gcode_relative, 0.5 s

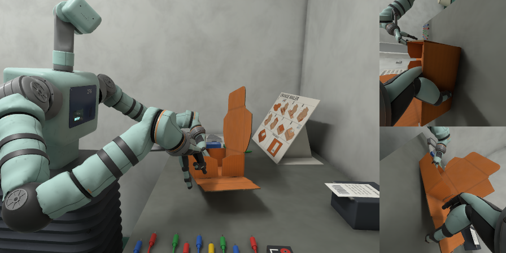R 509 -210 98, 26 4 -96, 46 87 16, 45, tips 13 0 106, 12 77 106, 5 37 61. L 548 119 23, 57 -2 -82, 0 100 -2, 3, tips 16 -32 103, 15 -49 104, 4 -47 104. Base. Camera 540 -848 368, -8 98 -20, 100 8 0

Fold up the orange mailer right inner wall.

T1 G91 G1 X7.5 Y-20.3 Z-23.8 A2.7 B3.5 C-0.5 S38.5
T1 M100 (thumb) 0.2 -5.3 -11.1
T1 M100 (index) 0.1 4.7 -12.5
T1 M100 (middle) 0.0 0.3 3.1
T2 G91 G1 X0.1 Y0.2 Z-3.6 A0.0 B0.0 C0.0 S1.0
T2 M100 (thumb) 2.1 21.1 10.2
T2 M100 (index) -1.3 -15.4 6.9
T2 M100 (middle) -0.1 -5.5 1.6
